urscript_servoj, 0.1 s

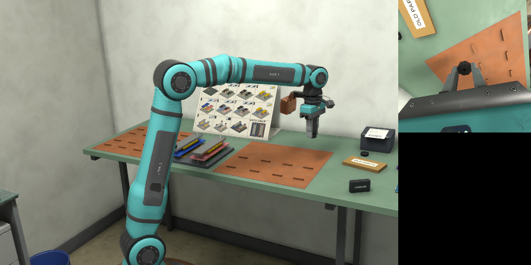R joints 54 12 89 0 78 -112, 483 -585 136, 0 0 -100, -84 54 0, 30. Base. Camera -1101 -532 683, 92 23 -32, 22 -97 -7
servoj([0.9450, 0.2164, 1.5562, -0.0028, 1.3663, -1.9464])
rq_move(187)
set_base([0.000, 0.000, 0.0000])

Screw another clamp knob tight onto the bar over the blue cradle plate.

servoj([0.8729, 0.1666, 1.6182, -0.0033, 1.3552, -2.0748])
rq_move(198)
